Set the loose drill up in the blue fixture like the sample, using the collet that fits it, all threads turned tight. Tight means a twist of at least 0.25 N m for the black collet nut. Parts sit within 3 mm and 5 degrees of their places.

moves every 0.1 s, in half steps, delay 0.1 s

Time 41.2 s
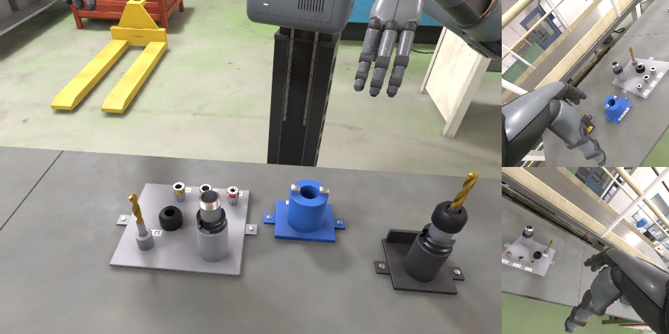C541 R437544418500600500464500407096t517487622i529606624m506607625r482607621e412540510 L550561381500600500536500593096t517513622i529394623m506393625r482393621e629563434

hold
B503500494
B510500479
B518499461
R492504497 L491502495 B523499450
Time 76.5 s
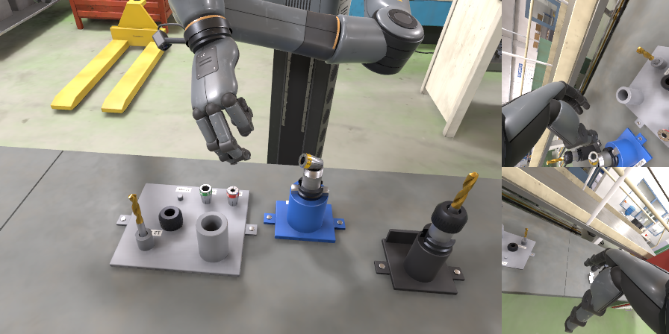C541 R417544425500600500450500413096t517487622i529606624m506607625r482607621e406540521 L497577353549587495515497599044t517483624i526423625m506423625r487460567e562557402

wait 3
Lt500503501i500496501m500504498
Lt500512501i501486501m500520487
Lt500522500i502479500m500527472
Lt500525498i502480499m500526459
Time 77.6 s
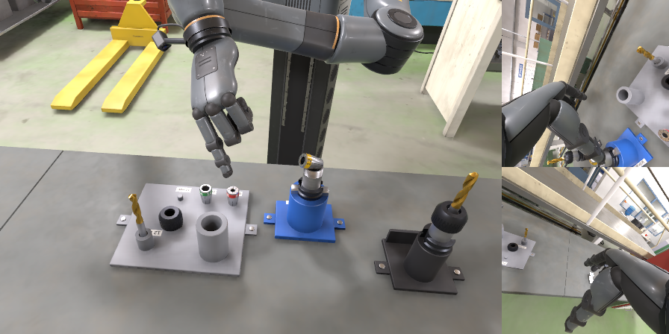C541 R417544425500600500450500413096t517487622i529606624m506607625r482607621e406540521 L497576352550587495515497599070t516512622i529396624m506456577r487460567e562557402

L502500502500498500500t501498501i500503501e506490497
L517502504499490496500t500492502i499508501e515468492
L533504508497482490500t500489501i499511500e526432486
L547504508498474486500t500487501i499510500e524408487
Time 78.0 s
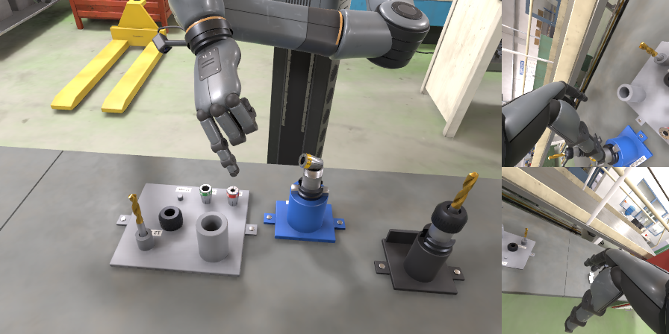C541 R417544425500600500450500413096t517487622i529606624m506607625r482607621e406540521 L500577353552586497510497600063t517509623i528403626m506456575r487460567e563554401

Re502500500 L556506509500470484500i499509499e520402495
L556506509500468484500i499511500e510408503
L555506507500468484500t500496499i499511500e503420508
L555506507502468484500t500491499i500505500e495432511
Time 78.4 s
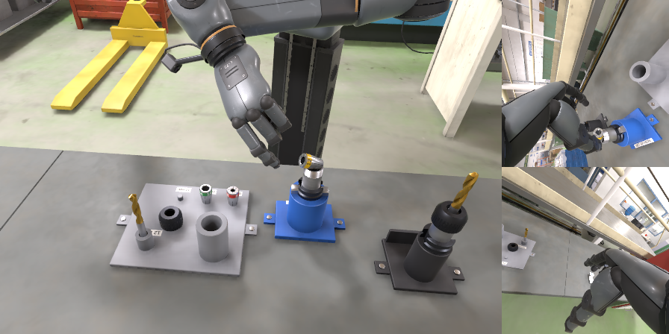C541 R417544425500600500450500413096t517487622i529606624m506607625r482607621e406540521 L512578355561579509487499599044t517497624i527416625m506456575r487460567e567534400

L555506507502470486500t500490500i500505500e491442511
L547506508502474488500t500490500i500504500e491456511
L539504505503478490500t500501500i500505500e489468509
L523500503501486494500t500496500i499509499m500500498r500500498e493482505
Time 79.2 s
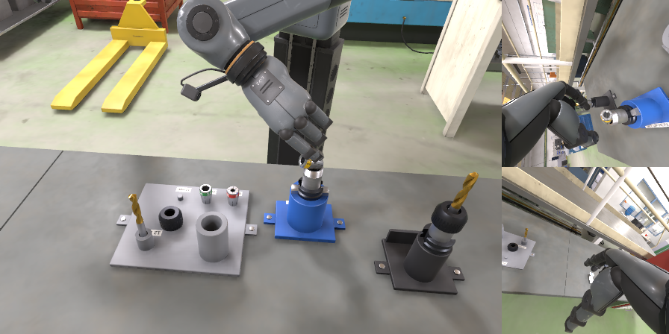C541 R417544425500600500450500413096t517487622i529606624m506607625r482607621e406540521 L525579358566571527462500593027t517484624i526424625m506456575r487460567e565520403

hold
hold
L498502502
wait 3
L500516500500510500500e502494502
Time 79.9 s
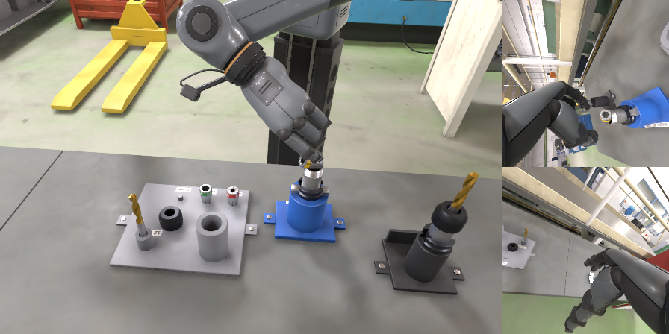C541 R417544425500600500450500413096t517487622i529606624m506607625r482607621e406540521 L525580358566571527463500593027t517484624i526424625m506456575r487460567e565520403

L500534502500520500500e502486504
L500536502500518500500e501486504
L500528502498510500500e496492502
L500524500e492496503
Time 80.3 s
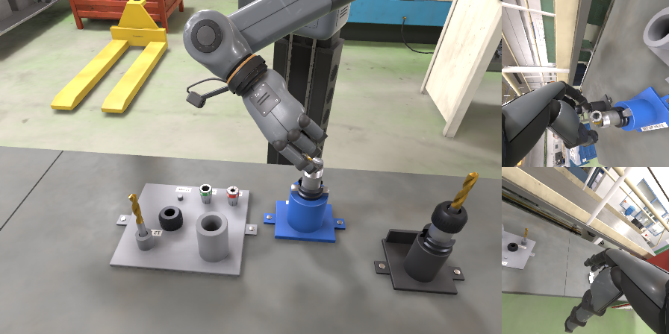C541 R417544425500600500450500413096t517487622i529606624m506607625r482607621e406540521 L525586358568571519473500596027t517484624i526424625m506456575r487460567e565518404

L500518500e492500501
Le496498501
hold
L500500500
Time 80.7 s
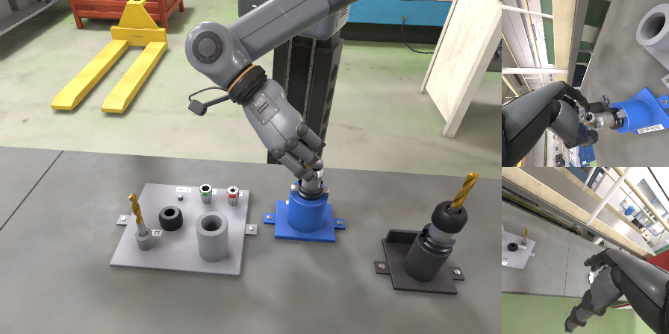C541 R417544425500600500450500413096t517487622i529606624m506607625r482607621e406540521 L525589358568571518474501596027t517484624i526424625m506456575r487460567e564517404

hold
Lt500497500i500503500
Lt500494500i500505500
hold
Lt500495500i500505500
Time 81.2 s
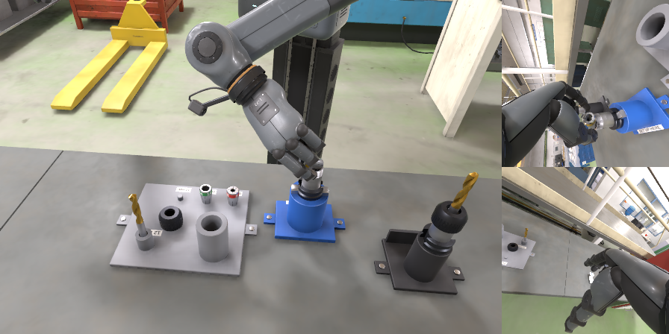C541 R417544425500600500450500413096t517487622i529606624m506607625r482607621e406540521 L525589358568571518474501596022t517480624i526428625m506456575r487460567e564517404

Lt500496500i500505500
Lt500495500i500505500
Lt500495500i500505500
Lt500495500i500505500
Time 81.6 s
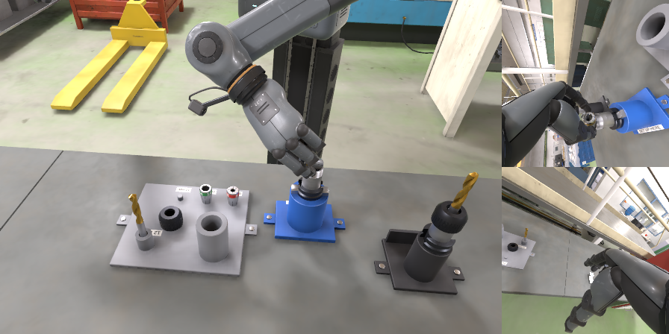C541 R417544425500600500450500413096t517487622i529606624m506607625r482607621e406540521 L525589358568571518474501596014t517475624i525434625m506456575r487460567e564517404

Lt500495500i500505500
L500500500500498500500t500499500i500501500
Lt500493498i499506498m500500499r500500499
Lt501487496i499512496m500500497r500500497
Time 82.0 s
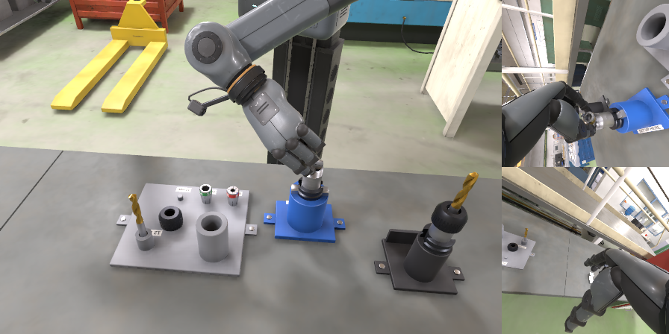C541 R417544425500600500450500413096t517487622i529606624m506607625r482607621e406540521 L525589358568571519473501596010t517473624i525436625m506456575r487460567e564517404

Lt502484495i499515494
Lm500500497r500500497
Lt503485496i498516495m500500497r500500497
Lm500500497r500500497
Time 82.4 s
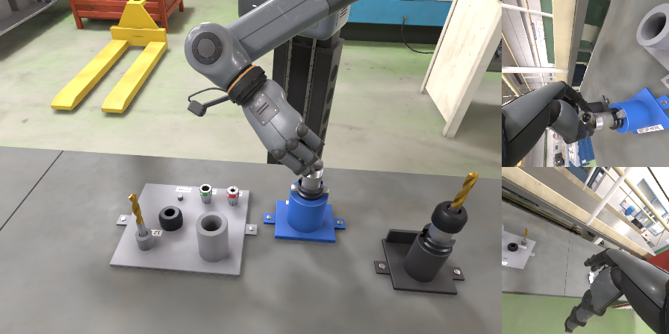C541 R417544425500600500450500413096t517487622i529606624m506607625r482607621e406540521 L525589358568571519473501596007t515470623i525438624m506456571r487460563e564518404

Lt504484496m500500497r500500497
hold
Li499515494m500500497r500499497
hold
Lt505484495m500500497r500499498
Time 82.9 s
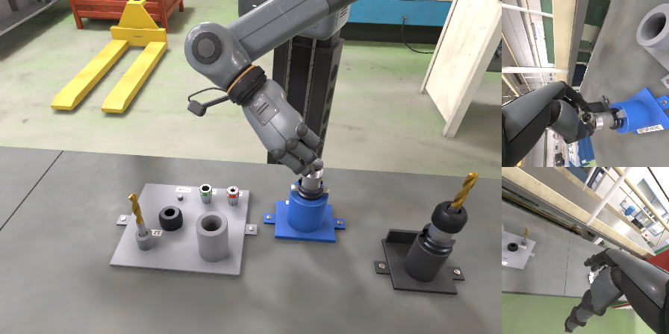C541 R417544425500600500450500413096t517487622i529606624m506607625r482607621e406540521 L525589358568571519473501596007t515470623i525438625m506456568r487459559e564518404

L500492500
L500482502m500499498r500499499e501484506
L502476502499504508500e511466511
L506476501496510519500e538460511
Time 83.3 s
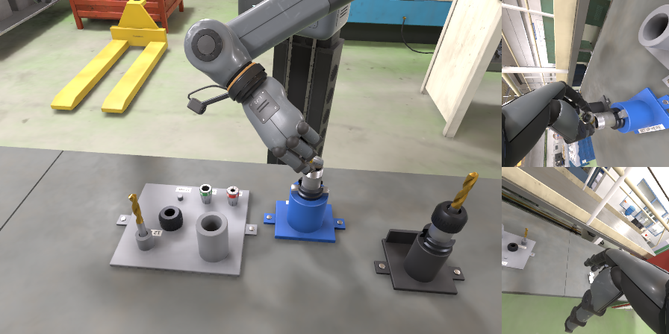C541 R417544425500600500450500413096t517487622i529606624m506607625r482607621e406540521 L525587358568571519473501596007t516471623i525438625m506456565r487458557e564516404

L508480503496514529500e562466510
L509486505496516533500
L508490503496516533500
L510492501496516533500e586502509
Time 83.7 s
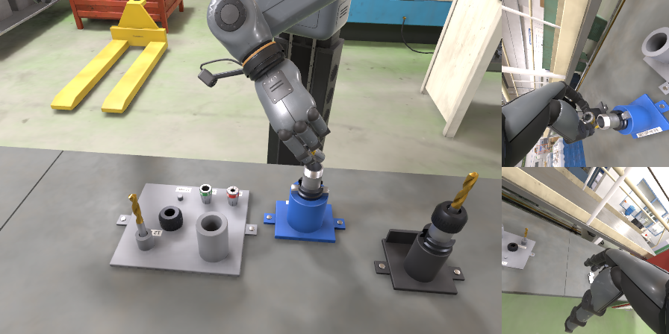C541 R417544425500600500450500413096t517487622i529606624m506607625r482607621e406540521 L526584358555583511482499598008t516471623i525438625m506455564r486458557e575509407

L510494501498516533500
L510496501498516534500
L510498501500516534500
L510498501502516532500
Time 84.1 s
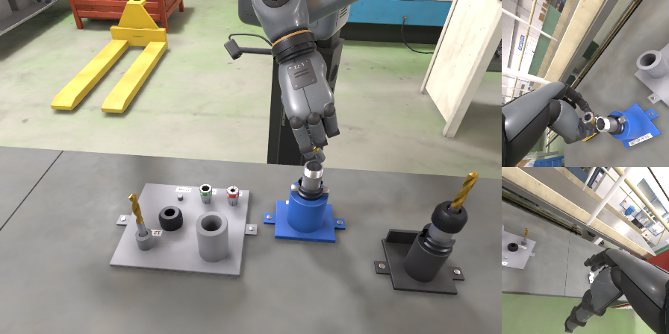C541 R417544425500600500450500413096t517487622i529606624m506607625r482607621e406540521 L527583358534594503495498600008t516471623i525438625m506455564r486458557e593510409

L510498501502516532500
L510498501502516534500
L510498501504514534500
L510498499506514531500
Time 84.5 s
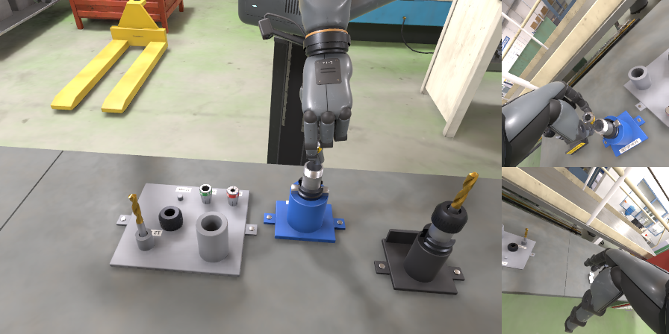C541 R417544425500600500450500413096t517487622i529606624m506607625r482607621e406540521 L528583358510599502508497600008t516471623i525438625m506455564r486458557e609513415

L510500499506516531500
L510500499508516533500
L508502499508514531500
L508500499508514529500t506484495
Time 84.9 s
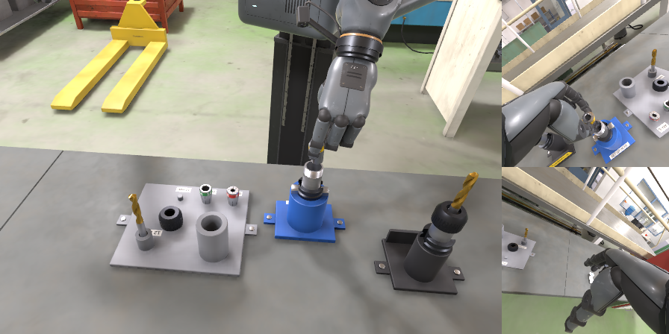C541 R417544425500600500450500413096t517487622i529606624m506607625r482607621e406540521 L529583358486599508520495598008t516471623i525438625m506455564r486458557e620516422

L506500499507510521500
L504498499504504512500
hold
L500500500
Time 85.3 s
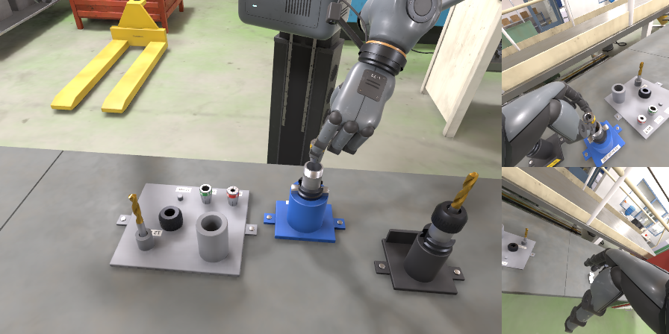C541 R418544425500600500450500413096t517487622i529606624m506607625r482607621e406540521 L530583358471595513528495596008t518471623i525438625m506455564r486458557e624518426

hold
L500504500498500498500
L501512504496500497500t503484495
L499520504496500497500
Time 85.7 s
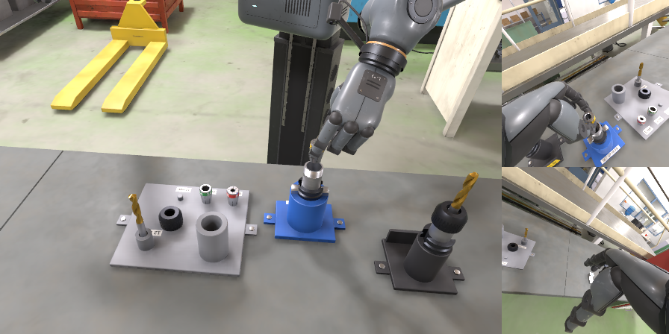C541 R417544425500600500450500413096t517487622i529606624m506607625r482607621e406540521 L530583358472595513528496596008t518471623i525438625m506455564r486458557e624518426

L499524504
L500522502
L500520500
L500518500
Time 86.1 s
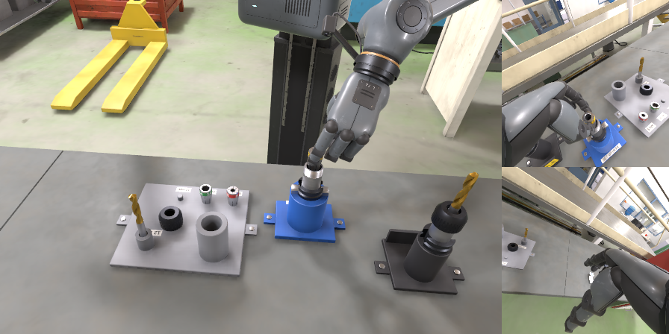C541 R417544425500600500450500413096t517487622i529606624m506607625r482607621e406540521 L530589359473596511528497596008t517471623i525438625m506455564r486458557e624519425

L500516500
L500512500
hold
hold
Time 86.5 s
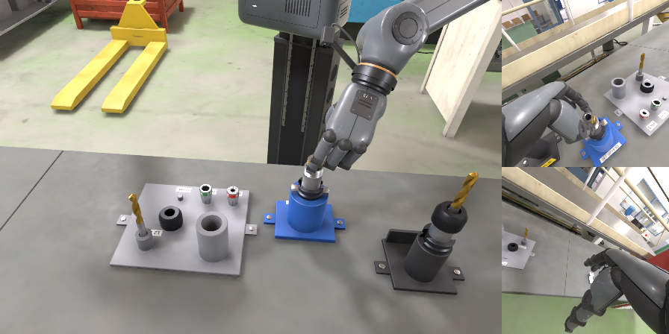C541 R417544425500600500450500413096t517487622i529606624m506607625r482607621e406540521 L530591359473596511528497596008t517471623i525438625m506455564r486458557e624520425

hold
Lt503488497i499512496
Lt501496499i500504499
Lt500501500i500499500
Lt500501500i500499500
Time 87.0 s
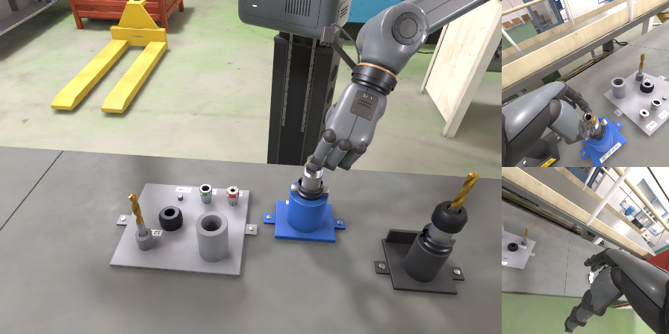C541 R417544425500600500450500413096t517487622i529606624m506607625r482607621e406540521 L530591359473596511528497596009t517472623i525437625m506455564r486458557e624520425

Lt500502500i500498500
L500498500t500502500i500498500
L500482500t500505500i500494500m500500502r500501501
L498462500t500511500i501489500m500501505r500501505
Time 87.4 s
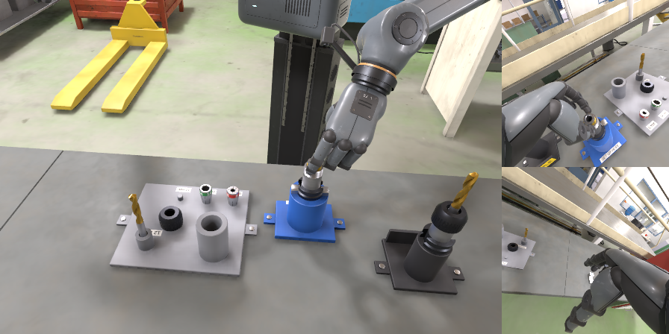C541 R417544425500600500450500413096t517487622i529606624m506607625r482607621e406540521 L530591359473596511528497596013t517474623i525434625m506455564r486458557e624520425

L490454499500506498500t500512500i501488500m500502507r500502506
L480458499499512494500m500501507r500501506
L461466493497520492500t500504500m500500505r500501505e471480480
L450474488495526491500m500500504
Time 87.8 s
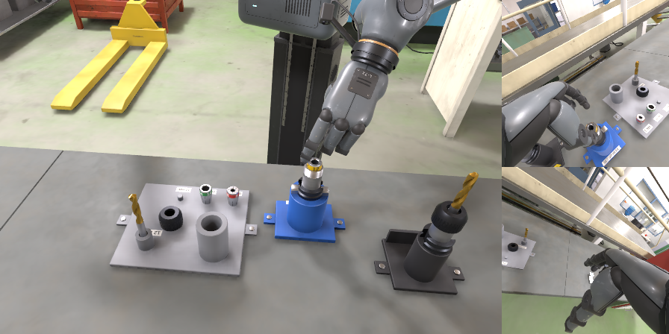C541 R418544426500600499450500413096t517487622i529606624m506607625r482607621e406540521 L527582358476596512533497594030t517486624i526422625m506457572r487460564e623518425

L446480489495526491500i500499500m500500502r500500502
L455484492495522491500
L473490497495514495500
hold
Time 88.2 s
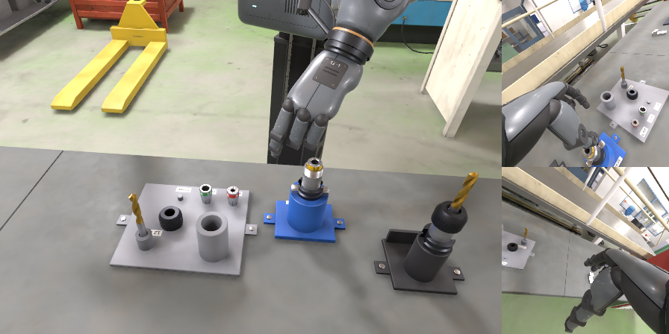C541 R417544425500600500450500413096t517487622i529606624m506607625r482607621e406540521 L517578356485598511550497587032t517487624i526421625m506457574r487460566e614514418

L502498500
hold
hold
Lt500503501i500496501m500500505
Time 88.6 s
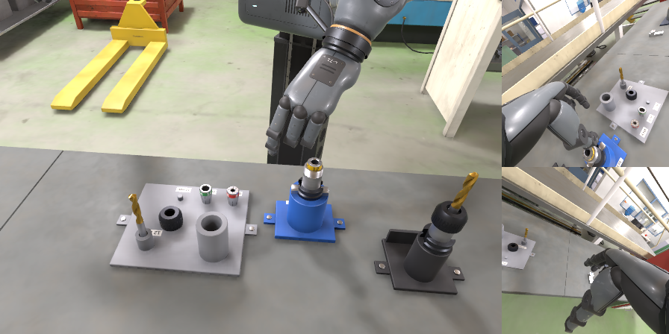C541 R418544425500600500450500413096t517487622i529606624m506607625r482607621e406540521 L517578356485598511550498586032t517487624i526421625m506457574r487460566e613514418

Lt500511501i501488501m500495522
Lt500519500i502479500m500473542
Lt500521498i502479498m500448543
Lt500515497m500448525
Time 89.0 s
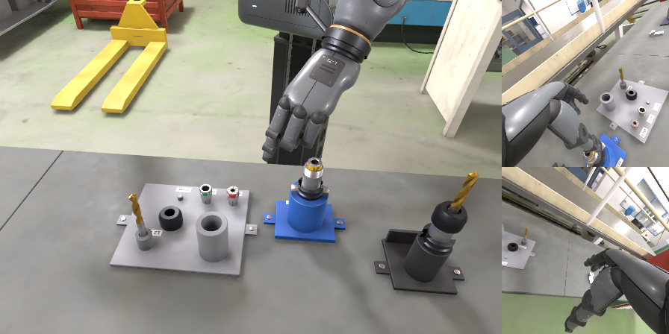C541 R417544425500600500450500413096t517487622i529606624m506607625r482607621e406540521 L517578356485598511550498586062t517502624i528403626m506443609r487460566e613514418

Li501494498m500462507
Lm500482500
hold
hold
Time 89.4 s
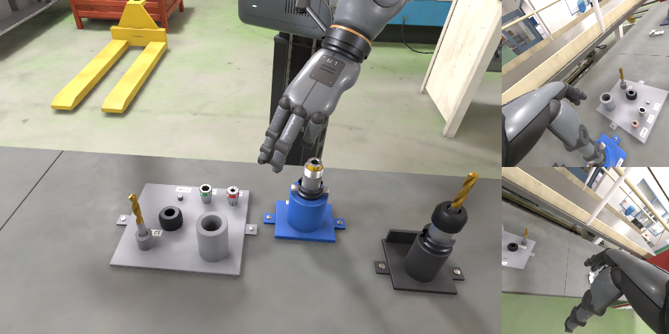C541 R417544425500600500450500413096t517487622i529606624m506607625r482607621e406540521 L517578356485598511550498586096t516512622i529395624m506394625r487460566e613514418

hold
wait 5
L469508494498506498500t500490502i500503501m500503500
L436514488498514496500t500485502i499509501m500508500
L411520483495520493500t500483502i499511501m500511500
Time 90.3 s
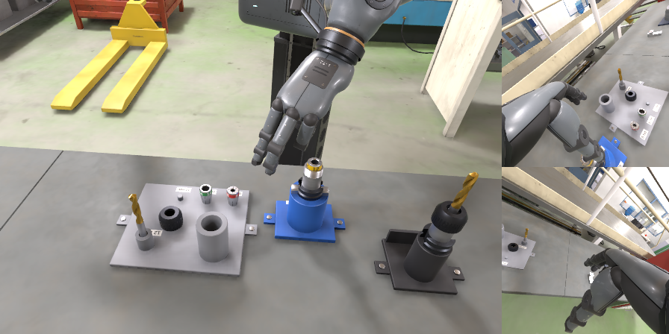C541 R418544426500600499450500413096t517487622i529606624m506607625r482607621e406540521 L512579355486598511553498585095t516507623i529397625m506395625r487460566e611514417

L396522479493522493500t500488500i499510499m500511499e404498456
L392522480493522495500t500489500i499509500m500511500e396502461
L394518479493522495500t500488500i499510500m500512500
L396520479491522495500i499512500m500512500
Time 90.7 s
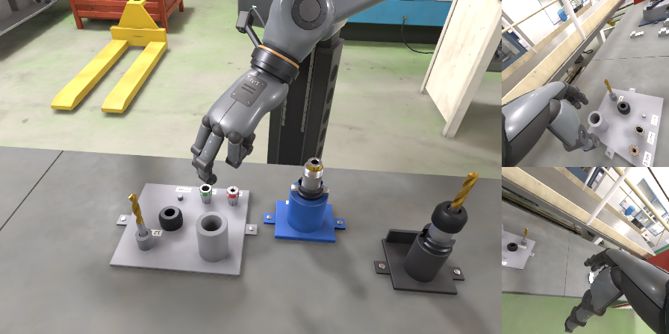C541 R417544425500600500450500413096t517487622i529606624m506607625r482607621e406540521 L488584350494599508568498574060t517489624i527413625m506412625r487460566e586515406

L394522479491522495500i499510500m500512500
L394524479491524495500i499511500m500512500
L396522479491522495500t500498500i500505500m500505500
L413518483492518497500t500498500i500505500m500505500
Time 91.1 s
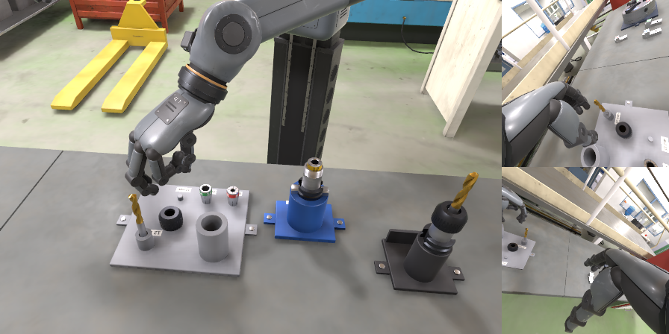C541 R417544425500600500450500413096t517487622i529606624m506607625r482607621e406540521 L468589346499600504578499563042t517483624i526425625m506425625r487460566e568521403

L434512486494514499500t500496500
L467506492496508499500t500499500m500501500
Lt500494499i500503499m500503499r500500499e484500504
Lt500498500i500500499m500501500r500500501
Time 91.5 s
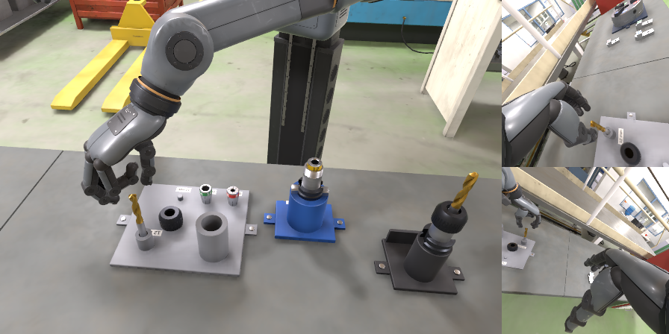C541 R417544425500600500450500413096t517487622i529606624m506607625r482607621e406540521 L456591343501600501583499556036t517481624i526428625m506427625r487460566e552528404

Li500499500
Lm500499500r500500501
hold
L500508500t500494500i500505500m500505500
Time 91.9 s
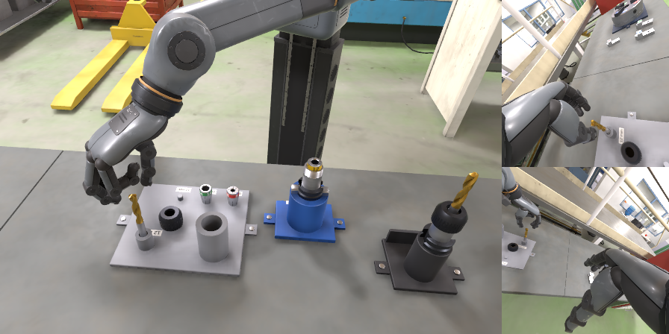C541 R417544425500600500450500413096t517487622i529606624m506607625r482607621e406540521 L457591343501600500583499556034t517479624i526428625m506428624r487460567e552528404

L502524500498500502500m500504501
L504534499t500494500i499506500m500505500
L504536499t500495500i499505500m500505500
L500536500t500495500i499505500m500506500
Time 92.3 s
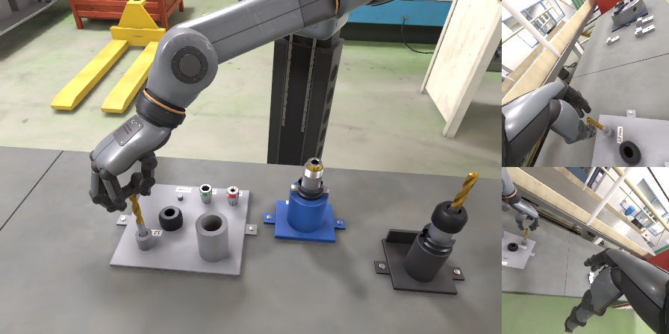C541 R417544425500600500450500413096t517487622i529606624m506607625r482607621e406540521 L457596343500600500583500556023t517472624i525434625m506433625r487460567e552529403

L498536500t500495500i499506500m500505500
L500534500t500495500i499506500m500506500
L502532500t500495500i499506500m500506500
L502526500t500494500i499506500m500506500e492506501
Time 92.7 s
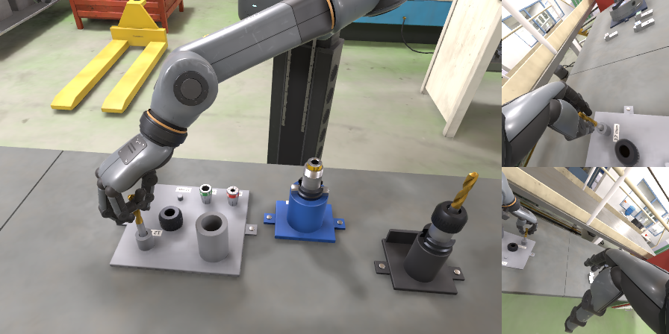C541 R417544425500600500450500413096t517487622i529606624m506607625r482607621e406540521 L457605343500600500583500556008t517466624i525441625m506441625r487460567e551534403

Lt500494500i499506500m500506500e496498502
Lt500497499i500502499m500501499
Lt501491497i500504498m500503498r500500498
Lt502485495i499507497m500505497r500500497
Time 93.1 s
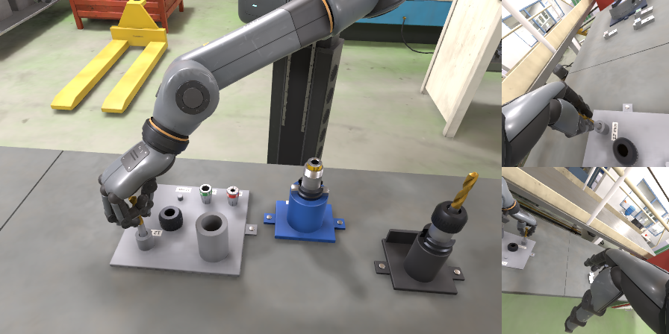C541 R417544425500600500450500413096t517487622i529606624m506607625r482607621e406540521 L457606343500600500583500556005t516465625i524444625m506444625r487460567e551534403

Lt502483493i499509496m500507496r500500497
L500500500500498500500t502484494r500500497
Lt502484494i499510496m500508496r500500497
Li499509497m500508497r500500497
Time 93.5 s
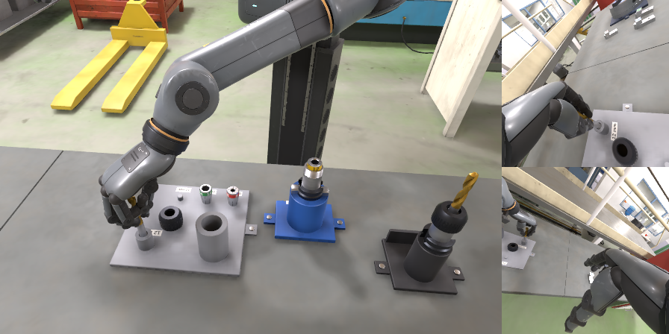C541 R417544425500600500450500413096t517487622i529606624m506607625r482607621e406540521 L457606343500600500583500556002t517462623i524444624m506444624r487460563e551534403

L500498500r500500497
hold
Lr500499497
hold
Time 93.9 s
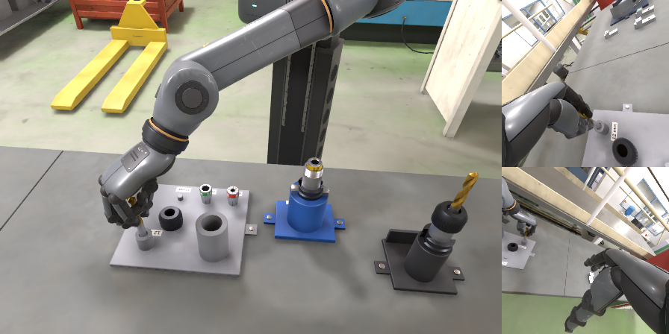C541 R417544425500600500450500413096t517487622i529606624m506607625r482607621e406540521 L457606343500600500583500556001t517463623i524445625m506445625r487460560e551534403

hold
Lr500499498
L500498500
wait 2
L502488500
